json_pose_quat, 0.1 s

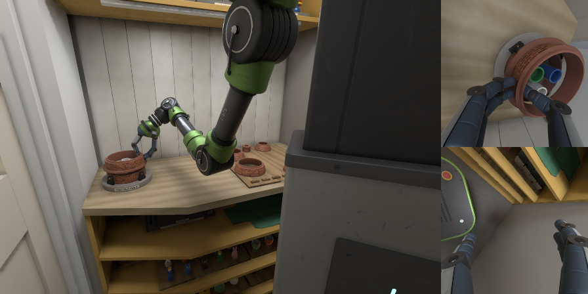R 310 -107 738, 45 8 -89, 89 -4 45, 126, tips 0 -75 146, 12 74 147, -12 74 147. L 237 739 924, -22 22 -95, -72 62 31, 5, tips 0 15 144, 12 -7 146, -12 -7 146. Base. Camera -397 110 1239, 87 37 -32, 39 -92 0
{"right": {"position": [0.310, -0.107, 0.738], "rotation": [0.130, 0.694, 0.681, 0.194], "gripper": 0.126, "thumb": [0.000, -0.075, 0.146], "index": [0.012, 0.074, 0.147], "middle": [-0.012, 0.074, 0.147]}, "left": {"position": [0.237, 0.739, 0.924], "rotation": [0.058, 0.409, -0.899, -0.147], "gripper": 0.005, "thumb": [0.000, 0.015, 0.144], "index": [0.012, -0.007, 0.146], "middle": [-0.012, -0.007, 0.146]}, "base": [0.000, 0.000, 0.000]}

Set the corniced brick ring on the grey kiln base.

{"right": {"rotation": [0.130, 0.694, 0.680, 0.195]}, "left": {"position": [0.238, 0.739, 0.913], "rotation": [0.056, 0.410, -0.898, -0.152], "gripper": 0.000, "thumb": [0.000, -0.007, 0.133], "index": [0.012, 0.010, 0.137], "middle": [-0.012, 0.013, 0.135]}}
